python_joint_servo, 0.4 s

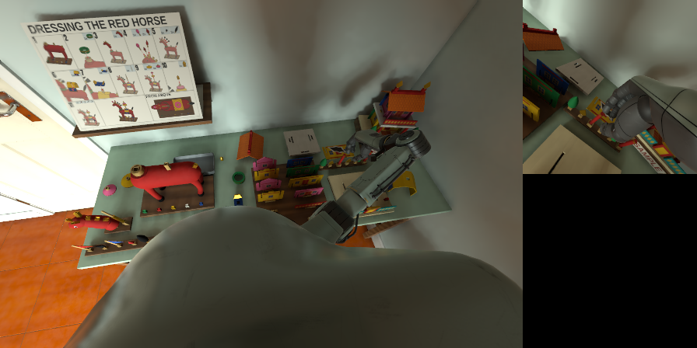R joints 69 37 73 36 -91 -58, 430 -555 146, 5 1 -100, 100 -7 5, 21, tips 19 36 149, 31 76 150, 8 77 150, -14 48 80. Torso joints 605. Base. Head -19 60. Camera 95 -22 839, 47 -16 -87, -33 -95 0
arm.servo_j([1.213, 0.641, 1.278, 0.629, -1.594, -1.015])
arm.gripper.move(0.021)
arm.move_thumb(0.019, 0.036, 0.149)
arm.move_index(0.031, 0.076, 0.150)
arm.move_middle(0.008, 0.077, 0.150)
arm.move_ring(-0.014, 0.048, 0.080)
torso.move(0.605)
base.move(0.000, 0.000, 0.000)
head.move(-0.333, 1.054)

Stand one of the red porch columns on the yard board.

arm.servo_j([1.218, 0.640, 1.281, 0.634, -1.597, -1.018])
arm.move_index(0.031, 0.075, 0.150)
base.move(0.050, 0.001, 0.037)
